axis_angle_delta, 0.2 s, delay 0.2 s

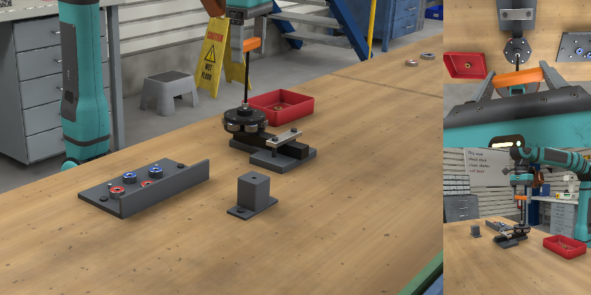R 606 16 202, 0 0 -100, 25 -97 0, 83. Camera 1378 -882 483, -63 68 -38, 73 69 1

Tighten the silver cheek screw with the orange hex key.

position: -0.2 0.0 0.6; rotation: 0.00 -0.01 1.00 47.5; gripper: 7.3
